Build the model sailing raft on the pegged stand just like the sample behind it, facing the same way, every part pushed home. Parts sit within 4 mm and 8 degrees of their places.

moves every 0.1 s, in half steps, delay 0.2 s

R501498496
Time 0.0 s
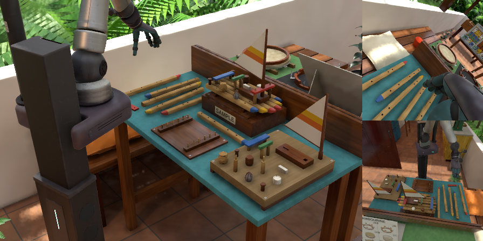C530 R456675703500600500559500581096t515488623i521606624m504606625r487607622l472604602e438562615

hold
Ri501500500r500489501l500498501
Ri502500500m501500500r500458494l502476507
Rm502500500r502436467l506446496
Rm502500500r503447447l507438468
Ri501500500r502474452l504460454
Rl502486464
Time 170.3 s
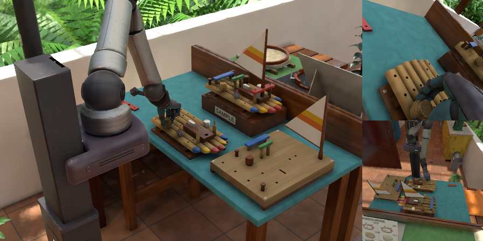C530 R480729640501600503541497591030t515523624i524569625m506569625r490543556l478542551e451594604

R501496498r500496503l500498504
R501486498t500497500m500504500r500499505l500499503
R501474496i500501500r500499503l501499505
R501452496r500501505
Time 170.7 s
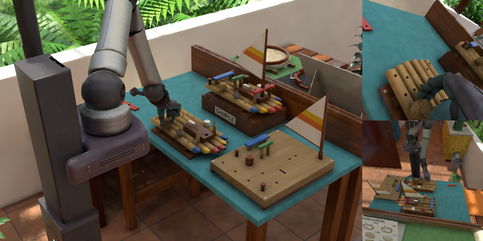C530 R480729640501600503541497591044t515518624i524576625m506576625r490542557l478541552e451594604

R506432489r500499505l501499504
R527420471500496500500r500499505e522428442
R555420447500492500500r500500502l500500502
R585438420500484500500r500500501l500500501
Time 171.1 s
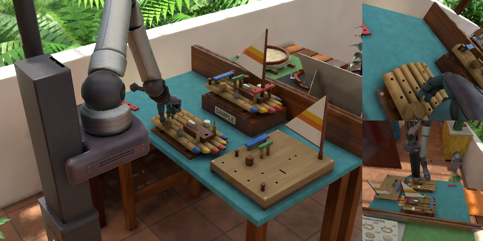C530 R481722639501600503541497591046t515517624i524577625m506578625r490541564l479539558e452585597

R607460400500478500500
R618480387498474499500
R621490384499472502500e636492414
R622496382497472501500
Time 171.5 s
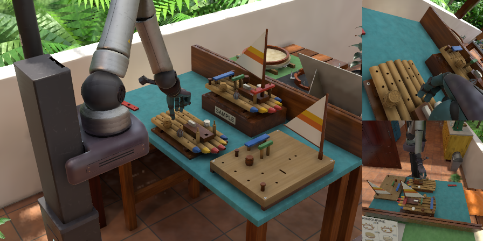C530 R492713629501600503534497594046t515517624i524577625m506578625r490540566l479539559e465577588

R624498382497470501500
R623500380497470501500
R625500379497470501500e584524441
R623502378497472501500e573532454
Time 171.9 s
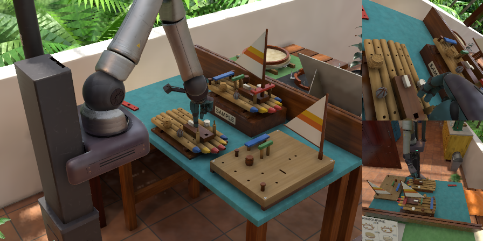C530 R512711611501600502519498598046t515517624i524577625m506578625r490540566l479539559e485577574

R623502378498472499500e571540461
R620510381498472499500
R614520385498474499500
R595542404497482501500
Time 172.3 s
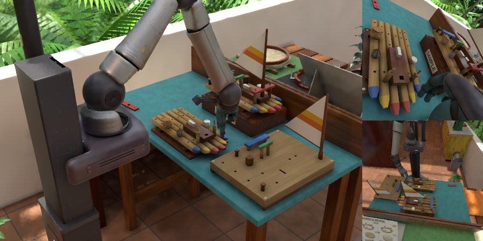C530 R533712592500600501503499600046t515517624i524577625m506578625r490540566l479539559e498581565

R572560428497488501500
R543568456
R522566478
R507556492
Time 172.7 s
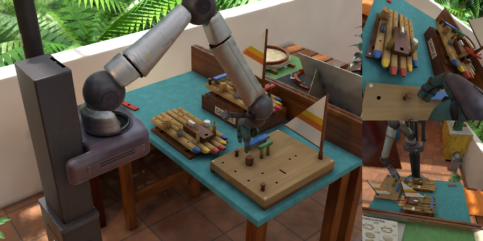C530 R550717576500600500491500600046t515517624i524577625m506578625r490540566l479539559e510592560

R501544498501500498500
R498526499
hold
hold
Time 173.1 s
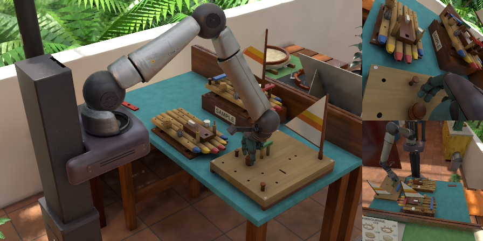C530 R553727573500600500490500599046t515517624i524577625m506578625r490540566l479539559e516601559

hold
R498500499
hold
hold
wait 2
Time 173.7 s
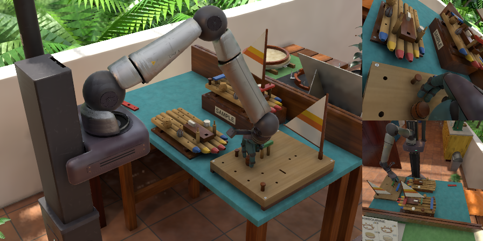C530 R553729574500600500490500599046t515517624i524577625m506578625r490540566l479539559e517602559

hold
R497500501t500504500i499495500m500495500
hold
Rt500504500i500495500
Rt500503500i500495500m500495500
Rt500503500i500495500m500495500
Rt500503500i500495500
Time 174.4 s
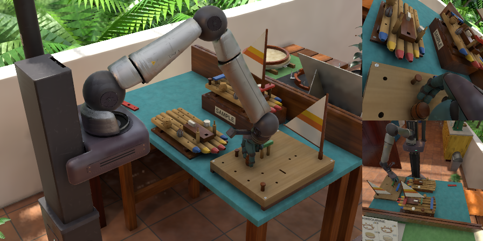C530 R553729574500600500490500599037t515520624i523573625m506573625r490540566l479539559e516602559

Rt500503500i500495500m500495500
Rt500503500i500495500m500495500
Rt500503500i500495500
Rt500498500i500495500m500495500
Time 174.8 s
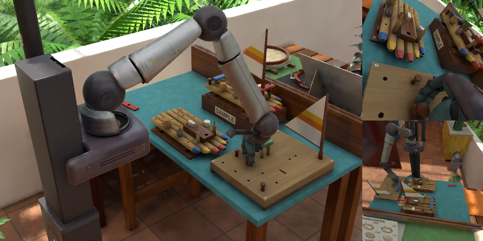C530 R553729574500600500490500599029t515524624i524567625m506568625r490540566l479539559e516602559

Rt500498500i500495500m501495500
Rt500501500i500499500m501500500
Rt500506499i499498499m500499499
Rt501511498i499497498m499497498r500500497l500500498
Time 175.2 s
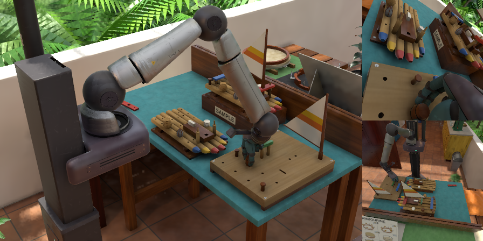C530 R553729574500600500490500599024t515523624i524562626m506563626r490540566l479539559e516602559

Rt501512498i499495498m499495498l501500497
Ri499494498m500495498
R499492497t500510498m500494498r500500497l501501497
R499484497r500500497
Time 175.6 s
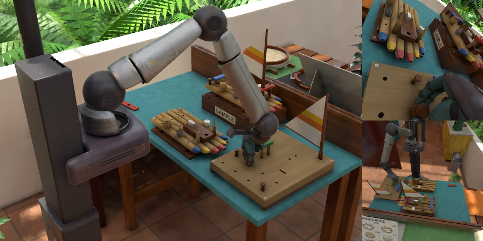C530 R553729574500600500490500600021t515526624i523561625m506563625r490540563l479539557e516602559

R498470499l500500498
R498458499r500500497l500500498
R498446506
R494436517
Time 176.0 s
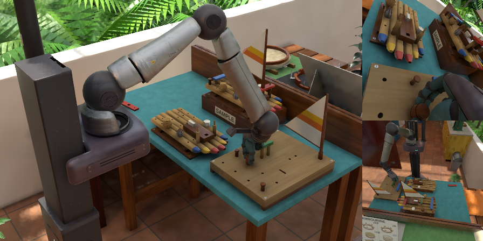C530 R553726574500600500490500600021t515526624i523561625m506563625r490540560l479540554e515599559

R485438548r499501498l500501498
R474452586
R464468621
R454484643r500501499l500501499
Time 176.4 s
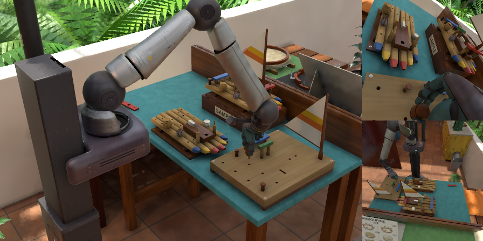C530 R552717578500600500490500600021t515526624i523561625m506563625r490541558l479540552e509592562

R447492653
R440496655
R431498654m500495498r500502499e452498557
R426498650
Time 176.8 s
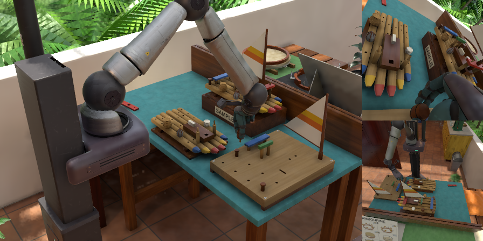C530 R546714598500600500490500599021t515526624i523561625m506563625r490541557l478541551e503590570

R419498647
R414498644
R409498640
R402498635
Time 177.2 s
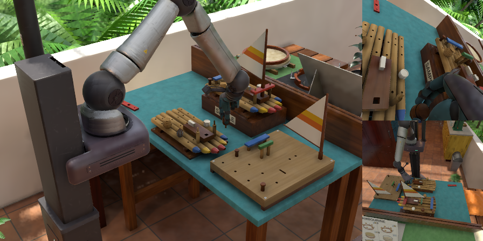C530 R534714623500600500490500599021t515526624i523561625m506563625r490543556l478542551e495589580

R398500628t499511498
R400502617
R414516593
R439532566
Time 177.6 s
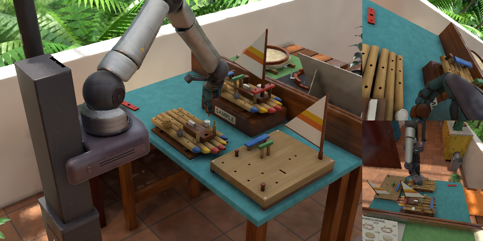C530 R517714648500600500490500599021t515526624i523561625m506563625r490543556l478542551e482591591

R462542535
R481542517
R492530504
hold
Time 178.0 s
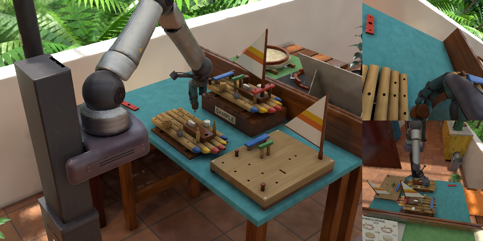C530 R507719659500600500490500599021t514526625i523561625m506563625r490543556l478542551e479594595

hold
hold
R501500498
hold
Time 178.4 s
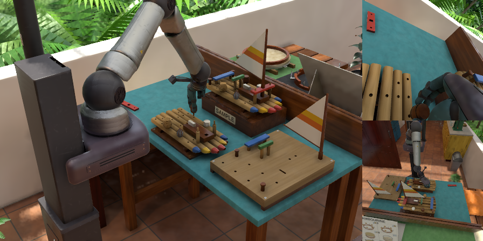C530 R506723660500600500490500600021t514526625i523561625m506563625r490543556l478542551e480597596

hold
R499502497496500499500
R498506499493500495500
R497508501
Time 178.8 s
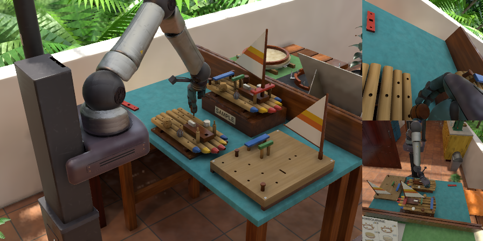C530 R507723660500600500490500600021t514526625i523561625m506563625r490543556l478542551e480597597

R498510499
R501510498
R501510498
Rt501511497i500495499
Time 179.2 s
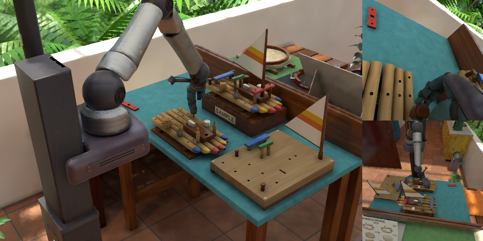C530 R506724660502600497490503599021t514526625i523561625m506563625r490543556l478542551e479598598

hold
hold
hold
hold
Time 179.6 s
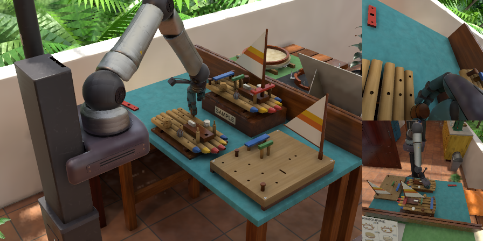C530 R507726660502600497490503599021t514526624i524561625m506563625r490543556l478542551e479600598

R499498496
hold
R500498494
hold
hold
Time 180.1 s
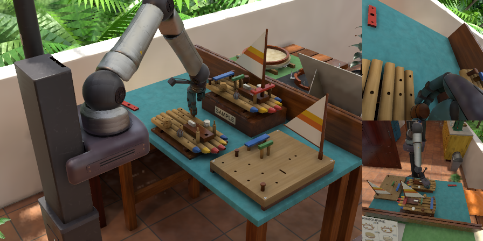C530 R507726660502600497490503599021t514526624i524561625m506563625r490543556l478542551e479599598

hold
R501506498497500501500
R501514498
R499520497495500502500
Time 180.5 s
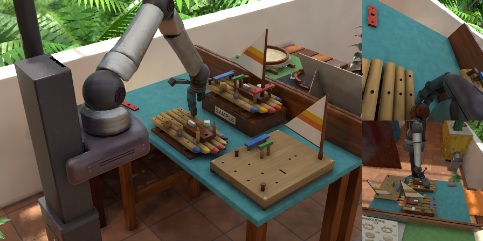C530 R507726660502600497490503599021t514526624i524561625m506563625r490543556l478542551e479599598

R499520496
R499514496
Rt502511497
hold
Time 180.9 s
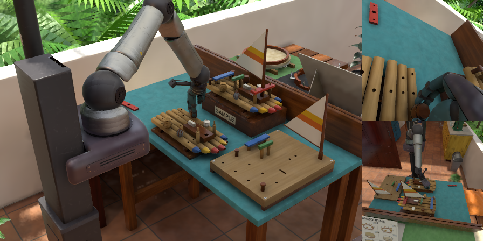C530 R507729660501600495490505599021t514526624i524561625m506563625r490543556l478542551e479602600

hold
Rt501506499i499498499m500498499
Rt499500500i499500500m500500501
Rt499498500i500502500m500502500
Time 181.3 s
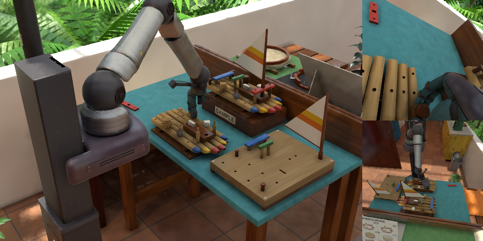C530 R507729660501600495490505599021t515526624i524561625m506563625r490543556l478542551e479603600

Rt500496500i500504500m500504500
Rt500492500i500512500m500510500r500499502l500499501
Rt500494500i500513500m500510500r500497503l501497503
Rt500498500i500509500m500506500r500499505l501498505
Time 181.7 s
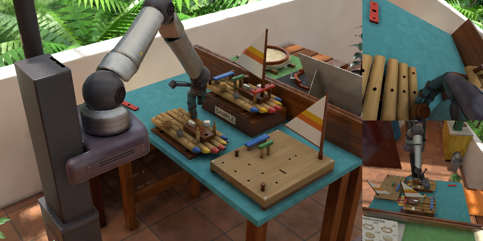C530 R507730659501600494490506599030t515522624i524565625m506567625r490543556l478542551e479603600

R499496497t500502500i500502500r500499503l500499503
Rr500501505l500500502
Rr500499505l500500502
R501496498r500499505
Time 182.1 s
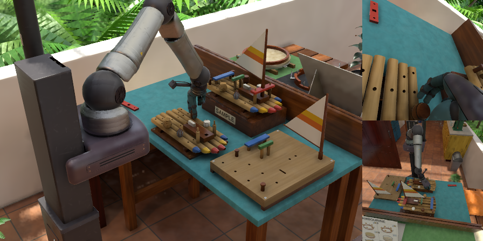C530 R507730659501600494490506599039t515520624i524574625m506574625r490541560l478539555e479603600

hold
R501492498l500500502
R499486497
R499472497
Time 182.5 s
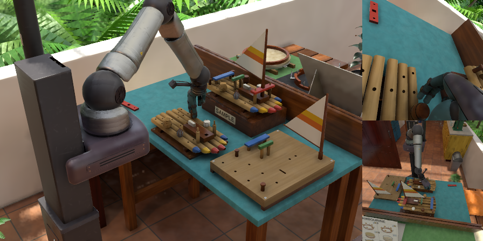C530 R507729659501600494490506599038t515521624i524573625m506574625r490540566l478539557e479603600

R499456497l501500501
R499448497l501500501
R499454497
R499468496
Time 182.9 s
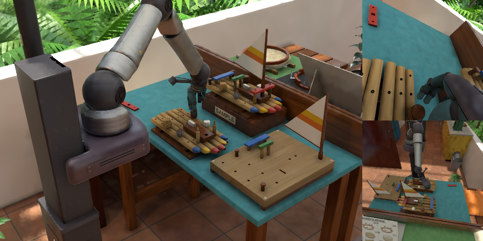C530 R507725660501600495490505599038t515521624i524573625m506574625r490540566l479539559e478600599

hold
hold
hold
R499496497
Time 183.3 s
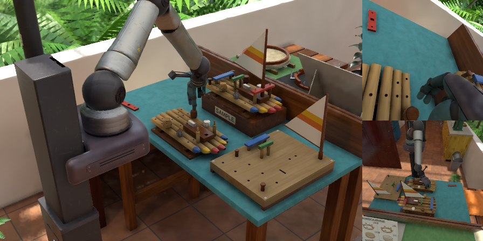C530 R507720659501600494490506599038t515521624i524573625m506574625r490540566l479539559e476596598

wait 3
R505490493t500505500i500495500m500495500
R512484483
R528478461500496500500i500495500m500495500
R547480438500492500500t501500500i500499500m500499500e536482470
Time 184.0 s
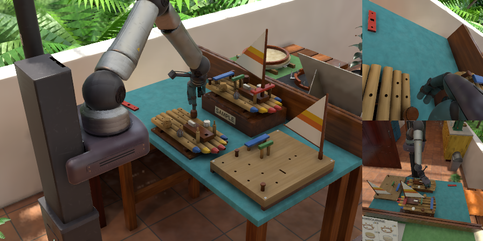C530 R507719659501600494490506599033t515523624i524571625m506571625r490540566l479539559e475595597

R570484410502486501500t501505499i499498499m500498499r500500499l500500499
R590488389504480501500t500502500i500498500m500498500r499500500l500500501
R599492374504474501500t500503500i500498500r500500499l500499500
R606492366504470501500t500505499i500497500m500497500r500500498l500500498
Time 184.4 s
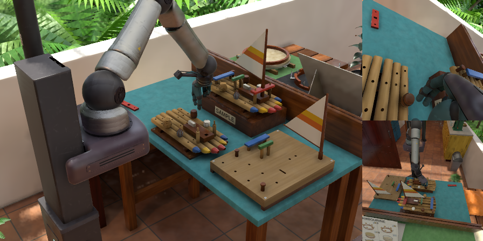C530 R515716649501600495485505599026t516527624i523567625m506568625r490540566l479539559e483592591

R608492362504468501500t500501500i500499500m500499500r501500500l501500500
R610492361504468501500t500499500i500501500r500500501l500500501
R610494361502468501500i500501500m500501500
R610492361501468503500
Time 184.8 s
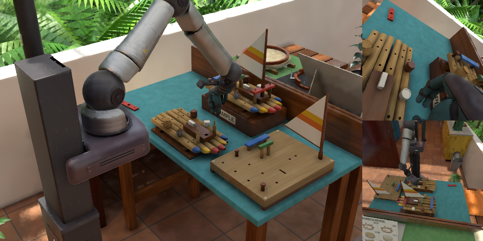C530 R533715628501600497469503595020t516530624i524565625m506565625r491540565l479539558e496594583

R608494360501468503500e579544437
R608492362503468503500
R604494367502472501500
R596500377502478501500
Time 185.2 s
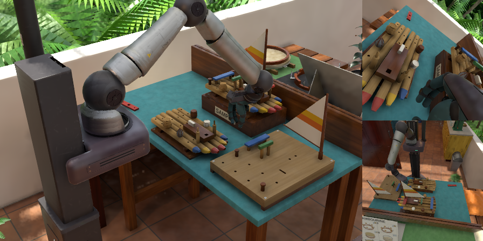C530 R549714609501600499454501589023t515528624i524566625m506566625r490540566l478539560e505598576

R574514403
R551530433
R526538462500496500500
R513536481
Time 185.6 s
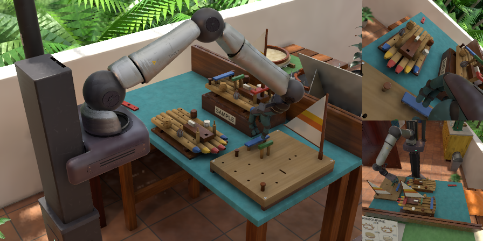C530 R566715588500600500442500582023t515528624i524566625m506566625r490540566l478539560e517609564

R503524492
hold
R498504499
hold
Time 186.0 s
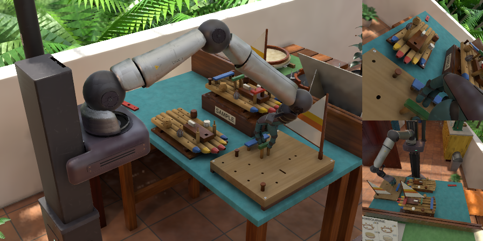C530 R568720584500600500441500581023t515528624i524566625m506566625r490540566l478539560e519613563

hold
hold
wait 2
R497498501
hold
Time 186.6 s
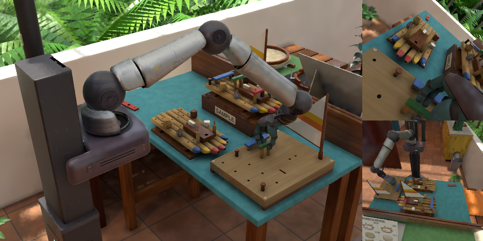C530 R568721584500600500441500581023t515528624i524566625m506566625r490540566l478539560e520614563

hold
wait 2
Rt500504500i500496500m500496500
hold
Rm500496500
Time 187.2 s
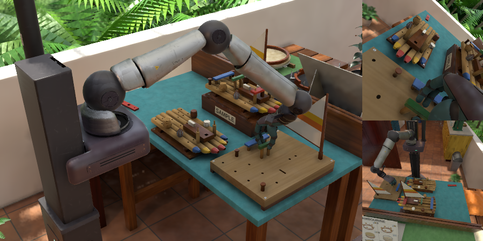C530 R568721585500600500441500581022t515528624i524565625m506566625r490540566l478539560e519613563

Rt500503500i500496500m500496500
Rt500503500i500496500m500496500
Ri500496500m500496500
Rt500503500i500496500m500496500
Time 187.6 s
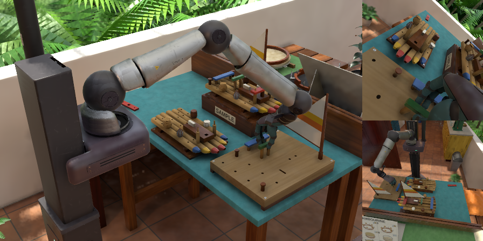C530 R568721585500600500441500581014t515532624i524561625m506561625r490540566l478539560e519613563

Rt500498500i500501500m500495500
Rt500505499i499498499m500498499r500500499l500500499
Rt501512496i499496498m500497497r500500497l501500498
Rt502519494i499492498m500495497l501501497
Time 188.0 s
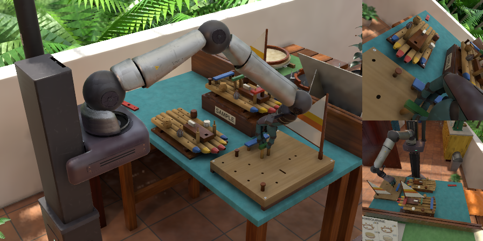C530 R568721585500600500441500581011t515532624i524559625m506557626r490540566l478539560e519613563

Rt501516495i499493498m500494497r500500497
R498494499i499492497m499493497r500500497l501501497
R499484497m499492496r500500497
R499470497r500500497l500500498
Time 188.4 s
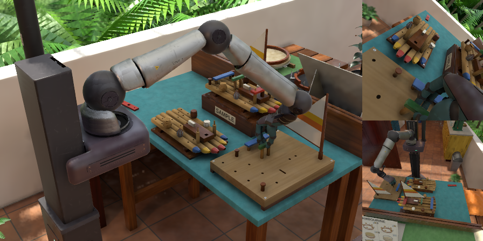C530 R568721585500600500441500581008t516535624i524558625m507558625r490540563l479540557e519614563

R498456499m500492497r500500497l500500498
R493442502
R485428505r500501497l500501498
R459424513e464428506
